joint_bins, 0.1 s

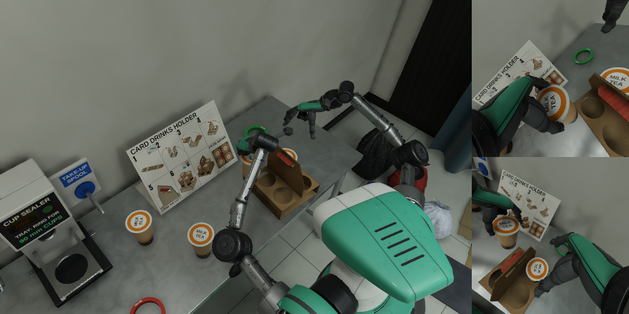R joints 92 70 -47 97 95 -84 25, 538 -299 296, -6 32 -95, 99 16 0, 96, tips 15 -13 123, 24 104 125, 6 106 126, -10 40 66, -22 39 60. L joints 96 0 -57 74 45 -94 48, 590 -109 237, -2 -5 -100, -98 22 1, 82, tips 15 0 125, 23 -100 125, 6 -95 126, -10 -43 56, -22 -42 51. Torso joints 181. Base. Camera 11 515 1233, 47 -44 -76, -68 -74 1

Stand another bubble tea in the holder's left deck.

128 128 128 128 128 128 128 255 128 128 128 128 128 128 128 128 128 128 128 128 128 128 128 134 125 114 124 136 136 137 178 128 128 128 128 128 128 128 128 128 128 128 128 128 128 128 128 128 128 128
